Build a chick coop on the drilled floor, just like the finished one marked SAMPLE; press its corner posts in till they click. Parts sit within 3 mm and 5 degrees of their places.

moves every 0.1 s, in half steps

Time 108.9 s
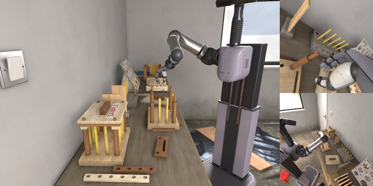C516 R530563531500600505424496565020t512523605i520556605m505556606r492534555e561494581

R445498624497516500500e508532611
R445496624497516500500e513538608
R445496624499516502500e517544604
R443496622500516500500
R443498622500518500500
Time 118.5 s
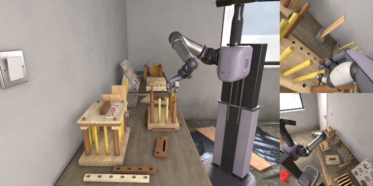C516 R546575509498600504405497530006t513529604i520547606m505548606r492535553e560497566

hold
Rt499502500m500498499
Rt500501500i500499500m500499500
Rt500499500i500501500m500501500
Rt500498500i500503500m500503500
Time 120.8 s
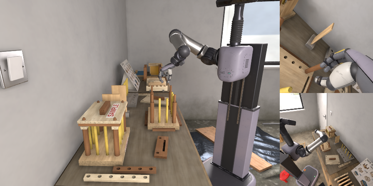C516 R534558517498600503403498526020t512523605i520556606m505556606r492534555e562493581

R392498578498490499500
R392504578500490500500e498544582
R392506578500490500500
R390506580499490502500
R390506580499490502500
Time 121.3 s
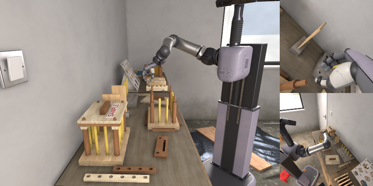C516 R512559533499600502402499519020t512523605i520556606m505556606r492534555e562501598

R392504581499490502500
R393504580500488500500
R392504578498488499500
R392506578497490500500
R390506580499490502500
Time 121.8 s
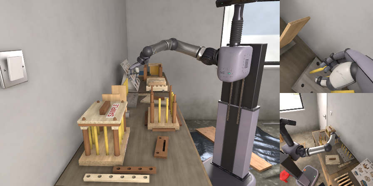C516 R486561552500600501401500510020t512523605i520556606m505556606r492534555e562507604

R394508578499490502500
R408522569499492502500
R426538553499494502500
R454552532
R478556513502498501500
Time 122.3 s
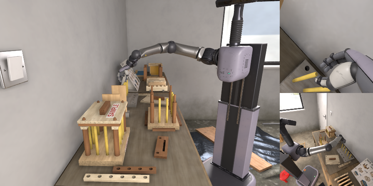C516 R469568564500600500400500505020t512523605i520556606m505556606r492534555e558512599

R495554503
R501544498
R503528500
hold
hold
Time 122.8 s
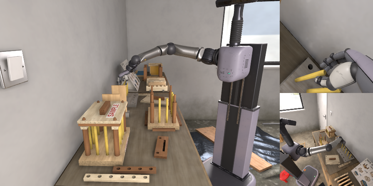C516 R468576565500600501400500505020t512523605i520556606m505556606r492534555e557515598

R504500498
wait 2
Rt500506500i500494500m500494500
hold
Rt500506499i500493499m500493499
Rt500506499i500493499m500493499
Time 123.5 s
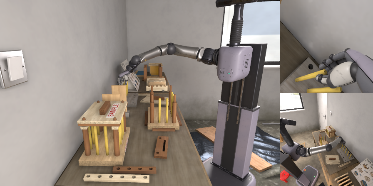C516 R468576564500600501400500505009t512528605i520550606m505550606r492534555e557515598

Rt500505500i500494500m500494500
Rt500499500m500499500
Rt500503499i499500500m500498499
Rr500500499
R501486498r500500498
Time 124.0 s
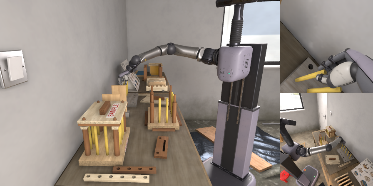C516 R468576564500600501400500505006t513529605i520547606m505548606r492534555e557515598

R501466498i500500499m500499499
R505442494
R510426488
R524430468500496500500
R540450440500494500500
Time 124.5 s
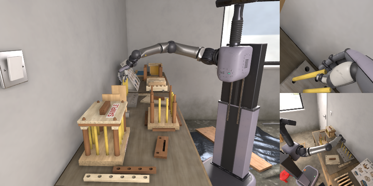C516 R469565562500600501400500505006t513529605i520548605m505548606r492534553e558511598

R556472416500492500500
R564488400500490500500
R569494394500488500500
R572496390500488500500
R572496390498488499500e495488472
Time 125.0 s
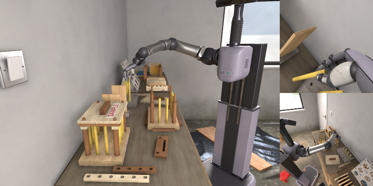C516 R482562542499600501400499497006t513529605i520548605m505548606r492534553e559506596

R573498389498488499500e494486464
R572498390498488499500
R572498390500488500500
R572498390500488500500
R572498390500488500500
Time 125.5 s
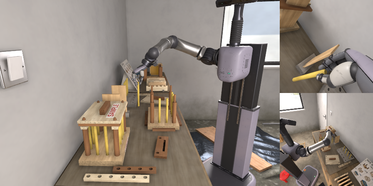C516 R498561518500600500401500488006t513529605i520548605m505548606r492534553e558502586

R570498389498488499500
R570498389498488499500
R567506397498490499500
R561518410500492500500
R547534432500494500500
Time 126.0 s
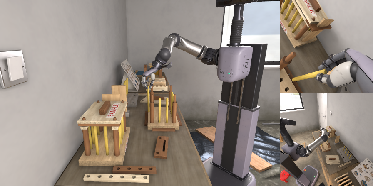C516 R512563496500600500402500481006t513529605i520548605m505548606r492534553e558499570

R529542459
R514540480
hold
hold
hold
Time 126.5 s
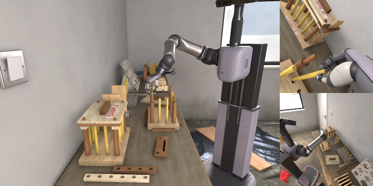C516 R515570490500600500402500479006t513529605i520548605m505548606r492534553e558501565

hold
R506500500503500503500
R506502500506500502500
R506502500506500502500
R504500498504500501500
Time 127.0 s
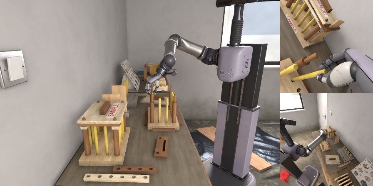C516 R516570490499600503402500479006t513529605i520548605m505548606r492534553e558501564

hold
hold
hold
R501500498502500501500
R501504498
R503510500
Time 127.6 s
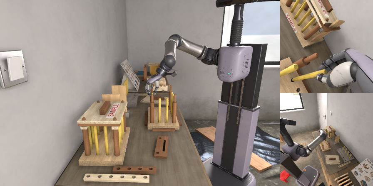C516 R515571490499600504402500479006t513529605i520548605m505548606r492534553e558501563

R503516500
R503520500
R503520500
R503518500
hold
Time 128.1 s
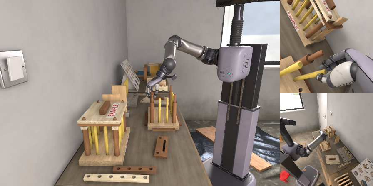C516 R516575490499600504402500479006t513529605i520548605m505548606r492534553e558503562

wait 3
Rt500501500
Rt500501500i500499500m500499500
Rt500498500i500502500m500502500
Rt500497500i500503500m500503500
Rt500496500i500505500m500505500
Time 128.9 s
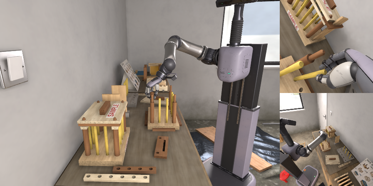C516 R516575490499600504402500479011t513527605i520550605m505550606r492534553e558503562

Rm500505500
Rm500503500r500500501
Rr500500502
hold
hold
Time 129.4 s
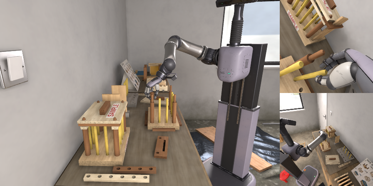C516 R516575490499600504402500479016t513525605i520553605m505554606r492534555e558503562

hold
hold
hold
hold
R503488500t500498500i500503500m500502500
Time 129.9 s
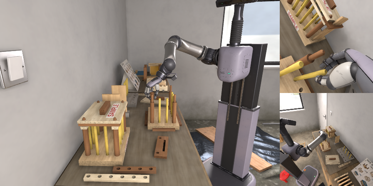C516 R516575490499600504402500479016t513525605i520553605m505554606r492534555e558503562

R503474500
R502458501i500502500
R499448507
R487446531500502500500
R472448558500504500500
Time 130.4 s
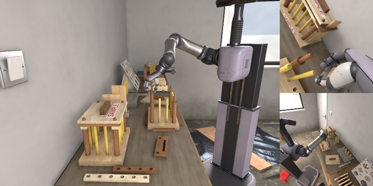C516 R514566493499600504402499480021t512523605i520556605m505556606r492534555e559500565

R456464589498506499500e495498580
R447480609498508499500e495510593
R440492620498510499500
R439496621498512499500
R439496621500512500500
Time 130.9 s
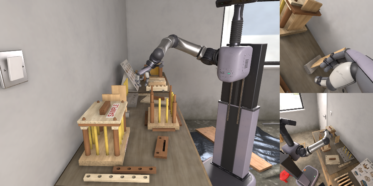C516 R501563517500600502401500486021t512523605i520556605m505556606r492534555e558501584

R439496621500510500500
R439496621499510502500
R439496621499510502500
R439498621500512500500
R439496621500512500500
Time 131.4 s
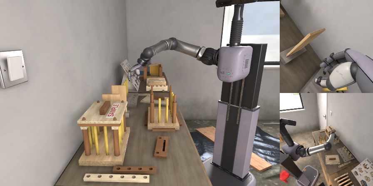C516 R489562541500600502400500493021t512523605i520556605m505556606r492534555e560506600

R439496621498512499500
R438496623499510502500
R438496623499510502500
R439498619499510502500
R447514602500510500500
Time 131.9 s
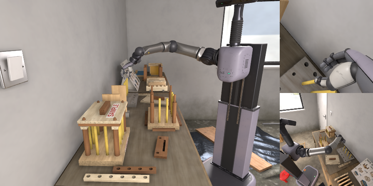C516 R474562570500600500400500502021t512523605i520556605m505556606r492534555e562511607

R460534581
R476550550500504500500
R489556525
R498552509
R502544501
